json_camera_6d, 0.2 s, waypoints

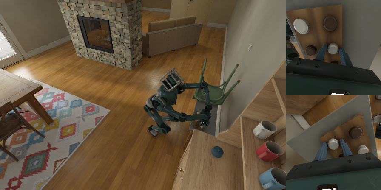R 738 391 1650, 1 73 68, -75 -45 49, 42. L 795 304 1742, 0 73 69, 74 46 -48, 42. Base. Camera 2033, 0 -73 -69
{"right": {"position": [0.738, 0.391, 1.650], "rotation": [-0.667, 0.514, -0.540, -0.745, -0.451, 0.491], "gripper": 0.042}, "left": {"position": [0.795, 0.304, 1.742], "rotation": [0.670, -0.509, 0.541, 0.743, 0.462, -0.485], "gripper": 0.042}, "base": [0.000, 0.000, 0.000]}

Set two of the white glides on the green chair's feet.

{"right": {"position": [0.738, 0.392, 1.650], "rotation": [-0.666, 0.514, -0.540, -0.746, -0.450, 0.491], "gripper": 0.022}, "left": {"position": [0.794, 0.304, 1.742], "rotation": [0.670, -0.509, 0.540, 0.742, 0.463, -0.485], "gripper": 0.022}, "base": [0.000, 0.000, 0.000]}
